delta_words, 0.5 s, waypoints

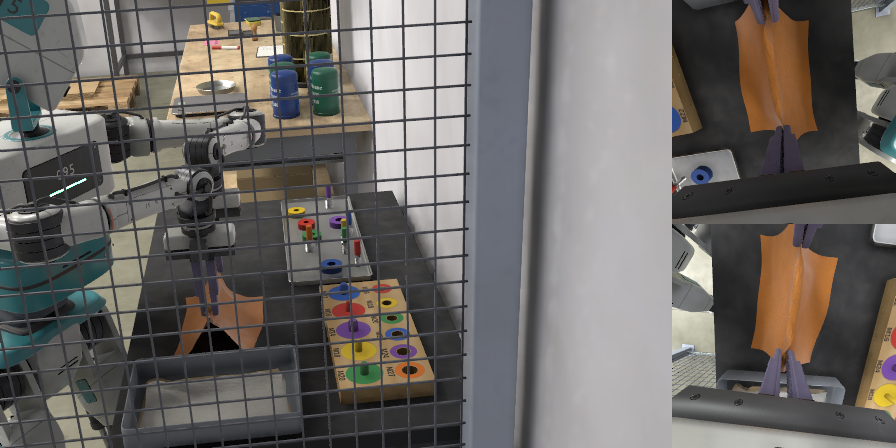R -282 812 1491, 2 100 0, 100 -2 5, 10. L -293 812 1677, 1 100 1, -100 1 -7, 2. Base. Camera 1756, -2 40 92, 100 5 0

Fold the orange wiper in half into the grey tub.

R left 19 up 55 away 2 tipnear 1 cw 16 tipright 7 close 4 L right 34 up 55 near 2 tipnear 1 cw 16 tipright 7 close 1 B500500500
